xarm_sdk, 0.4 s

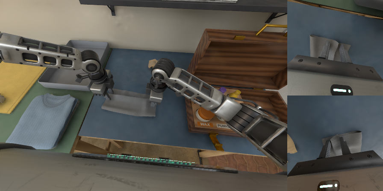R 375 -19 17, 1 7 -100, -100 9 0, 31. L 392 201 16, -1 -7 -100, 100 -9 0, 31. Base. Head 5 58. Camera 109 6 487, 53 5 -85, 9 -100 0
right.set_servo_cartesian([375.0, -19.4, 17.3, -179.9, 3.9, -95.3])
right.set_gripper_position(238)
left.set_servo_cartesian([392.4, 201.1, 16.2, 180.0, 3.9, 85.0])
left.set_gripper_position(241)
base.move(0.0, 0.0, 0.0)
head.move(5.0, 57.9)

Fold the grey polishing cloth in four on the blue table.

right.set_servo_cartesian([376.5, -19.5, 17.0, -179.9, 3.9, -95.3])
right.set_gripper_position(153)
left.set_servo_cartesian([393.4, 201.3, 17.1, 180.0, 3.9, 84.9])
left.set_gripper_position(156)
